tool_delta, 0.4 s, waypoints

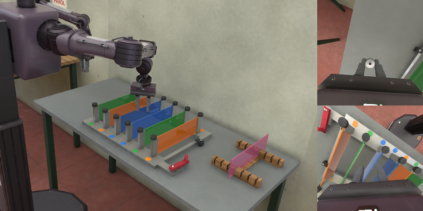R -33 707 1422, 0 100 0, -99 0 13, 36. L -394 718 1915, 0 100 0, 88 0 -48, 26. Base. Camera 891, 2 44 90, 100 -6 0

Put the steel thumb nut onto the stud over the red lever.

R501499500500500500500 L499501499500500500474 B496452500
